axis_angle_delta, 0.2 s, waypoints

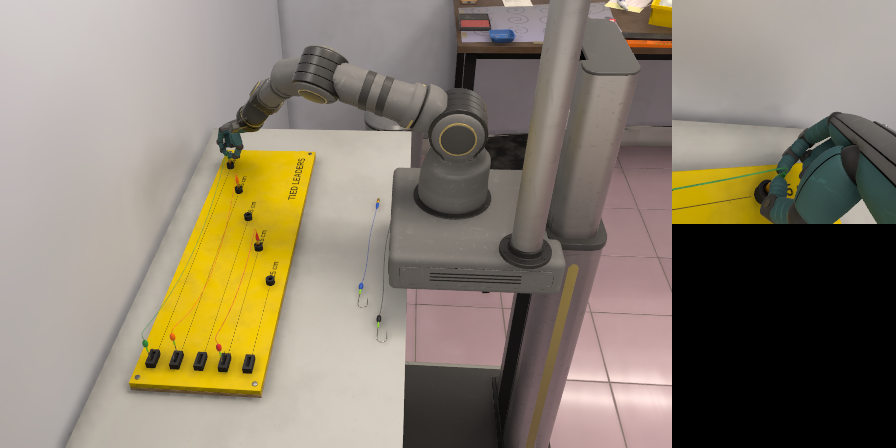R 583 -277 49, 17 19 -97, 74 -67 0, 1, tips 14 28 89, 16 46 91, 6 37 53. Base. Camera 151 1063 935, 10 -77 -63, -99 -10 -4

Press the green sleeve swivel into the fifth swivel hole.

position: -0.5 -0.3 2.0; rotation: 0.75 -0.65 0.14 3.5; gripper: 0.5; thumb: 0.0 -0.2 0.0; index: -0.1 0.5 0.0; middle: 0.0 0.0 0.1
base: 0.0 0.0 0.0
